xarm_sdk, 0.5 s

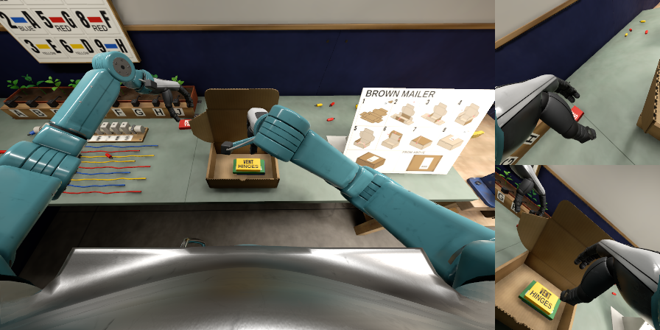R 416 -13 209, 21 11 -97, 98 3 21, 62, tips 15 8 125, 21 86 126, 4 85 126. L 589 233 165, -13 -26 -96, -94 33 4, 72, tips 15 -3 124, 21 -90 125, 4 -90 125. Base. Head 0 57. Camera 95 0 566, 54 0 -84, 0 -100 0
right.set_servo_cartesian([415.7, -13.3, 209.1, 167.9, -5.8, 92.9])
right.set_gripper_position(553)
right.move_thumb(14.9, 8.1, 124.5)
right.move_index(21.4, 85.7, 126.0)
right.move_middle(4.4, 85.4, 125.6)
left.set_servo_cartesian([589.4, 233.4, 164.9, 177.5, -16.6, -108.3])
left.set_gripper_position(637)
left.move_thumb(14.7, -3.4, 124.3)
left.move_index(20.9, -90.2, 125.3)
left.move_middle(4.3, -90.3, 125.5)
base.move(0.0, 0.0, 0.0)
head.move(0.0, 57.2)

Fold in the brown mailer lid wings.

right.set_servo_cartesian([452.6, -19.1, 323.3, 153.6, -12.1, 96.6])
right.set_gripper_position(551)
right.move_thumb(14.9, 8.5, 124.5)
right.move_index(21.4, 85.7, 125.9)
right.move_middle(4.4, 85.6, 125.6)
left.set_servo_cartesian([589.4, 234.1, 164.4, 177.5, -16.5, -108.3])
left.set_gripper_position(638)
left.move_thumb(14.7, -3.1, 124.3)
left.move_index(20.9, -89.7, 125.2)
left.move_middle(4.3, -89.8, 125.5)
base.move(0.0, 0.1, 0.0)
